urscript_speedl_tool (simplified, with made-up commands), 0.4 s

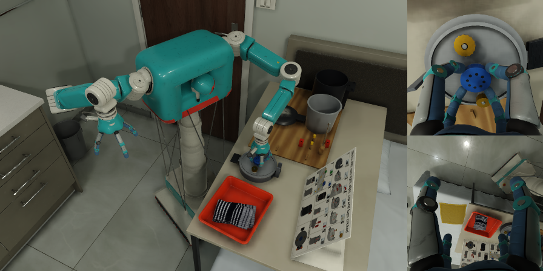R -326 789 788, 0 100 0, 81 0 59, 126, tips 0 -73 123, 72 0 123, 0 72 123, -72 0 123. L 222 1175 1035, 0 100 0, -100 0 -7, 47, tips 0 30 123, 29 0 123, 0 -30 123, -31 0 123. Base. Camera 1239, -2 70 72, 100 3 0

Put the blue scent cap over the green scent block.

right: speedl(in_tool([0.000, 0.000, 0.000, 0.00, 0.00, 0.00]), a=5)
right: rq_move(0)
right: set_thumb([0.000, 0.000, 0.000])
right: set_index([0.000, 0.000, 0.000])
right: set_middle([0.000, 0.000, 0.000])
right: set_ring([0.000, 0.000, 0.000])
left: speedl(in_tool([0.001, 0.001, -0.054, 0.00, 0.00, 0.00]), a=5)
left: rq_move(141)
left: set_thumb([0.000, 0.009, 0.000])
left: set_index([0.013, 0.000, 0.000])
left: set_middle([0.000, -0.008, 0.000])
left: set_ring([-0.009, 0.000, 0.000])
set_base([0.000, 0.000, 0.000])
